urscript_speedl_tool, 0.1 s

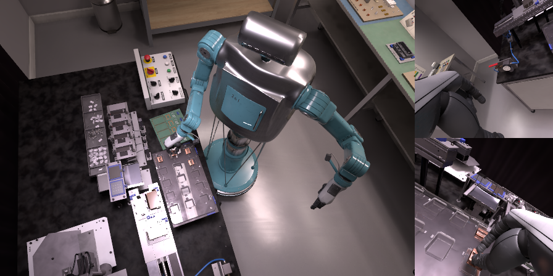R -94 1297 558, 5 98 -20, -97 0 -24, 0, tips 15 37 124, 16 57 125, 7 44 66. L 510 1079 271, 0 100 0, 58 0 82, 39, tips 15 -10 124, 15 -84 125, 6 -44 74. Base. Camera 1634, 5 89 44, 100 -6 0

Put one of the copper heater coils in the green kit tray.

speedl(in_tool([-0.142, -0.042, -0.060, 0.00, 0.00, 0.00]), a=5) # right
rq_move(255) # right
set_thumb([0.000, 0.000, 0.000]) # right
set_index([0.000, 0.000, 0.000]) # right
set_middle([0.000, 0.000, 0.000]) # right
speedl(in_tool([0.000, 0.000, 0.000, 0.00, 0.00, 0.00]), a=5) # left
rq_move(151) # left
set_thumb([0.000, 0.000, 0.000]) # left
set_index([0.000, 0.000, 0.000]) # left
set_middle([0.000, 0.000, 0.000]) # left
set_base([0.000, 0.000, 0.00])
